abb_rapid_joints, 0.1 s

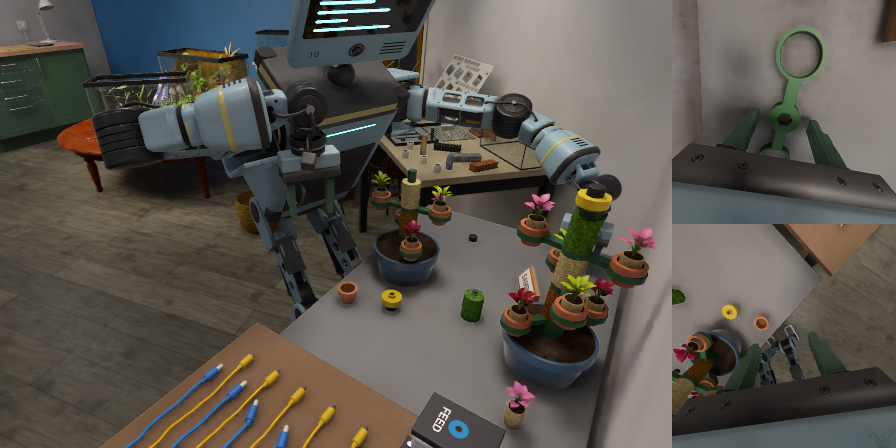R joints 152 61 -97 129 113 -96 -93, 382 -257 988, 1 0 -100, -32 -95 0, 63. L joints 122 37 -121 52 -70 66 -59, 645 402 726, 0 1 -100, -94 -33 0, 64. Torso joints 331. Base. Camera 1002 -637 1373, -71 50 -50, 59 81 -2
T_ROB_R: MoveAbsJ [151.7,61.1,-96.8,128.9,112.5,-95.8,-93.5], vmax, fine, tool0;
T_ROB_R: g_MoveTo 63.2;
T_ROB_L: MoveAbsJ [122.4,36.5,-120.9,52.3,-70.2,66.3,-59.1], vmax, fine, tool0;
T_ROB_L: g_MoveTo 64.5;
Set_torso [331.0];
Set_base [0.0,0.0,0.0];

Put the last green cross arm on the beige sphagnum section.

T_ROB_L: MoveAbsJ [121.0,36.0,-120.7,51.2,-70.3,65.4,-59.5], vmax, fine, tool0;
